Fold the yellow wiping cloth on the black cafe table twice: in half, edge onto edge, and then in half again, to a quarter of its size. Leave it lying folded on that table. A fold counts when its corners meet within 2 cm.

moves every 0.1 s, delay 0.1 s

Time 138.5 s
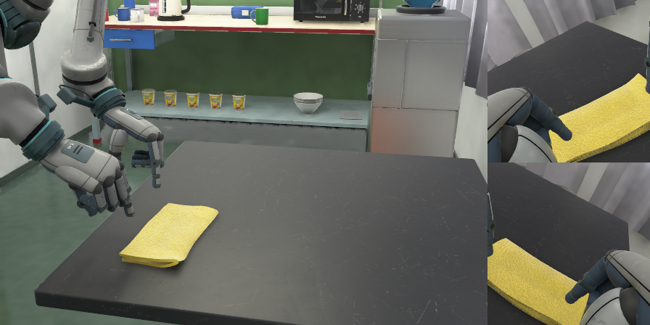C521 R448589444510596525598495482026t515516622i515578623m506536587r491531579l482532570e369476443 L453591474500597474402505518025t515483622i515421623m506463587r491468579l482468570e426488556

L501500500e524533528
Le521535526
Le518536523
Le515537521
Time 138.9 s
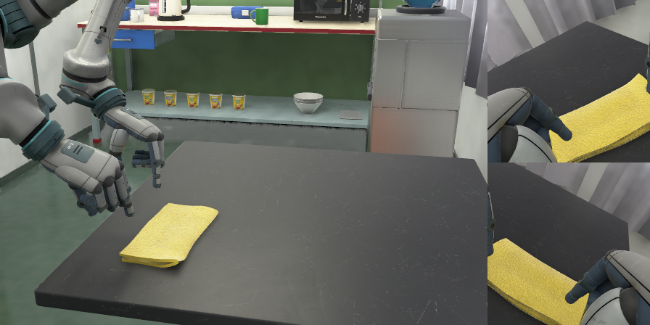C521 R448589445510596525598494482026t515516622i515578623m506536587r491531578l482532570e369476443 L453591474500597474402505518025t515483622i515421623m506463587r491468579l482468571e434499564

R500500500500499500500t500493500i500509499 L501500502e511536521
R504499505499492500500t500489500i500512499e494505484 L506496519499503498500e503523535
R508497510498485500500 L511490537499507496500e492507551
R511495512496483499500e493512471 L512486543500509495500e485501558
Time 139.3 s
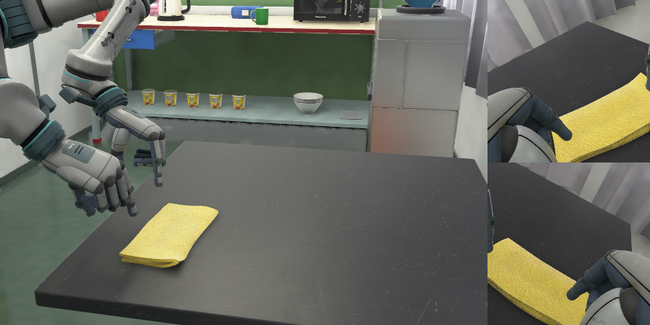C521 R448589445509597525599494487035t515511622i515586623m506536587r491531578l482532570e368477440 L454590477501597474402506519025t515483622i515421623m506463587r491468579l482468571e438512576

R511494510496483498500e506504500 L511486541500509495500
R510496510497483499500e514499519 L512486540500508496500
R511497513497480499500e518500524 L515481546500509495500
R514496517496476498500e520504523 L519475556500512494500
